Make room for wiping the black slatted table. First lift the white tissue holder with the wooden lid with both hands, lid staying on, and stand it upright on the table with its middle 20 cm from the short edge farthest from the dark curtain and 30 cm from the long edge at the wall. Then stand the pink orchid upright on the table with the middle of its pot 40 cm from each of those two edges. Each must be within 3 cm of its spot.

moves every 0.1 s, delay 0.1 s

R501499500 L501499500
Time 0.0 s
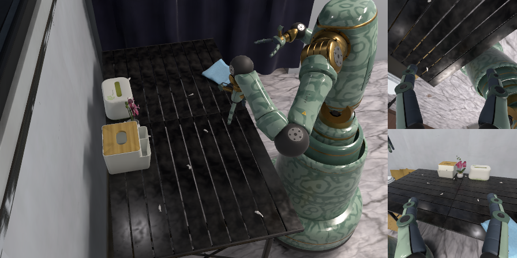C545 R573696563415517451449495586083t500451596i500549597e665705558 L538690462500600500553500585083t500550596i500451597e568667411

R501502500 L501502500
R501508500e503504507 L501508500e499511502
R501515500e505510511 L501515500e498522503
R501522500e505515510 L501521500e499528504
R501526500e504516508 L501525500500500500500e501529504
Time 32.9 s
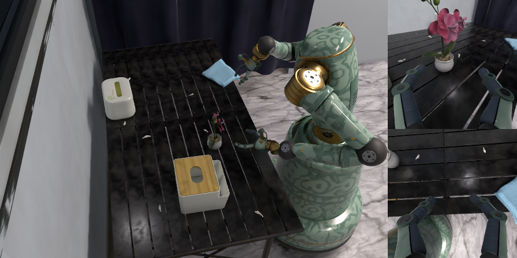C545 R548720546444582487478500598043t500473597i500527597e611717589 L548733477419521554555500583068t500540596i500461597e636700430

hold
hold
hold
hold
hold
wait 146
done
